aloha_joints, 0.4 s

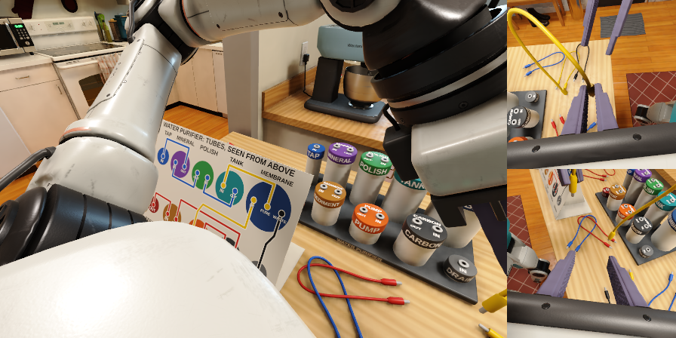R joints 60 42 -28 116 104 -92 -20, 401 -86 284, 4 72 -70, 100 -6 0, 56. L joints 128 53 -88 131 113 -62 24, 354 46 340, 32 -55 -77, -86 -50 0, 12. Torso joints 374. Base. Head 59 36. Camera 115 75 519, 42 69 -59, 86 -52 0
[2.230, 0.928, -1.541, 2.288, 1.970, -1.075, 0.424, 0.10, 1.041, 0.741, -0.490, 2.022, 1.814, -1.609, -0.344, 0.44, 0.374, 0.000, 0.000, 0.000, 1.029, 0.628]

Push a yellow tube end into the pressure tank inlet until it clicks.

[2.229, 0.929, -1.541, 2.287, 1.970, -1.075, 0.422, 0.00, 1.040, 0.741, -0.490, 2.024, 1.811, -1.608, -0.343, 0.44, 0.374, 0.003, 0.001, 0.208, 1.028, 0.628]
